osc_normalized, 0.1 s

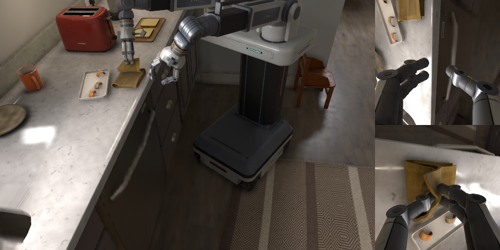R 611 -237 997, 37 31 -88, 68 55 48, 0, tips 0 -9 145, 12 8 147, -12 9 147. L 667 21 1040, 29 -49 -82, -42 70 -57, 27, tips 0 22 145, 12 -21 146, -12 -21 146. Camera 1281 789 1682, -51 -53 -68, -67 74 -7

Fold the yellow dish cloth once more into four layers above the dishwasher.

[0.045, 0.026, -0.038, 0.008, -0.006, 0.003, 1.00, 0.000, 0.000, 0.000, 0.000, 0.000, 0.000, 0.000, 0.000, 0.000, 0.000, 0.000, 0.000, 0.000, 0.000, 0.000, 0.58, 0.000, 0.000, 0.000, 0.000, 0.000, 0.000, 0.000, 0.000, 0.000]
